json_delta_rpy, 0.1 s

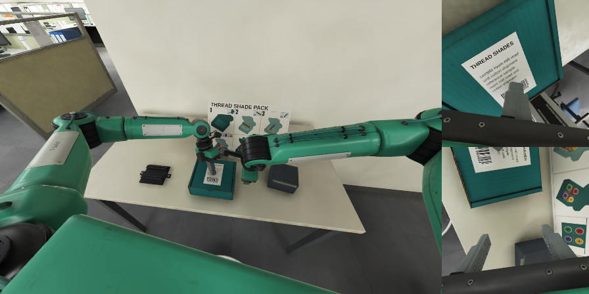R 479 2 170, 35 4 -93, 93 10 35, 80. L 489 146 98, -32 -31 -89, -44 -78 43, 0. Base. Head 14 46. Camera 133 20 653, 67 17 -72, 24 -97 0

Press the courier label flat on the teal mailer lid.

{"right": {"position": {"x": 2.5, "y": -6.9, "z": 1.7}, "rotation": {"roll": -0.1, "pitch": 1.3, "yaw": 0.0}, "grip": 0.73}, "left": {"position": {"x": 0.4, "y": 0.5, "z": -3.8}, "grip": 0.01}}
